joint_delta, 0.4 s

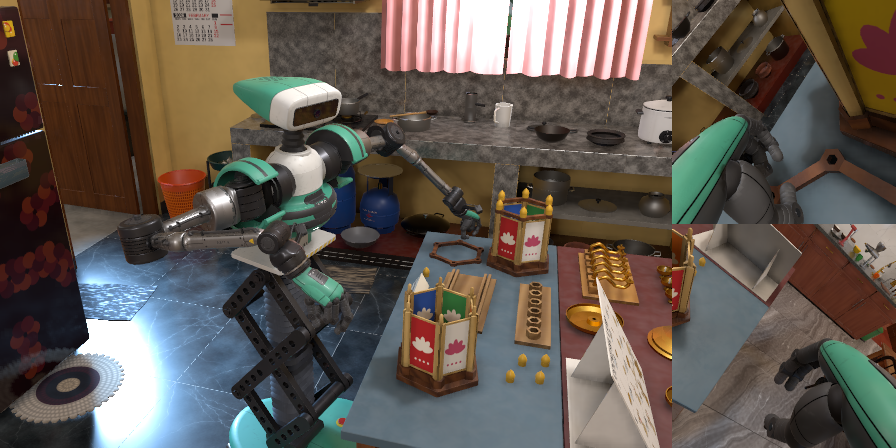R joints 102 104 -89 122 91 -62 3, 397 -400 331, 0 0 -100, 96 26 0, 34, tips 15 22 124, 24 71 125, 6 71 125, -10 40 66, -21 39 60. L joints 62 90 -108 70 53 -31 94, 283 753 40, 1 0 -100, -25 -97 0, 15, tips 17 -26 106, 17 -68 108, 6 -44 74, -10 -40 66, -22 -39 59. Torso joints 318. Base. Camera 1003 -1281 1031, -50 76 -40, 84 54 -2

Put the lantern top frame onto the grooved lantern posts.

R500500500500500500500501t500500500i500500500r500500500l501500499 L494491496492494505512501t500500500i500500500m501500500r500499500l500501500 B500500500
